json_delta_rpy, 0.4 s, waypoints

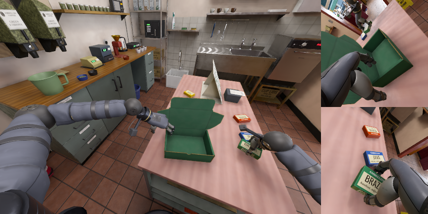R 536 -381 62, 0 0 -100, 85 -52 0, 57, tips 16 9 125, 24 81 125, 6 81 125, -10 41 60, -21 40 54. L 482 91 129, 22 -6 -97, -11 99 -9, 79, tips 15 0 125, 24 -94 126, 6 -94 125, -10 -41 66, -22 -39 59. Base. Camera 133 19 597, 75 17 -64, 23 -97 0

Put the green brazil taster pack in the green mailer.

{"right": {"position": {"x": -14.7, "y": 130.2, "z": 56.6}, "rotation": {"roll": 0.2, "pitch": 0.3, "yaw": 18.0}, "grip": 0.45, "thumb": {"thumb_x": 0.4, "thumb_y": 6.0, "thumb_z": 0.0}, "index": {"index_x": -0.1, "index_y": -1.3, "index_z": 0.1}, "middle": {"middle_x": 0.0, "middle_y": -3.1, "middle_z": -0.6}, "ring": {"ring_x": -0.1, "ring_y": 0.3, "ring_z": -0.3}, "little": {"little_x": 0.3, "little_y": 0.2, "little_z": -0.2}}, "left": {"position": {"x": 0.0, "y": 0.3, "z": 0.2}, "index": {"index_x": 0.3, "index_y": -0.2, "index_z": 0.0}, "middle": {"middle_x": -0.1, "middle_y": -0.1, "middle_z": 0.0}, "ring": {"ring_x": 0.0, "ring_y": 0.0, "ring_z": -0.3}, "little": {"little_x": 0.5, "little_y": -0.1, "little_z": -0.2}}}
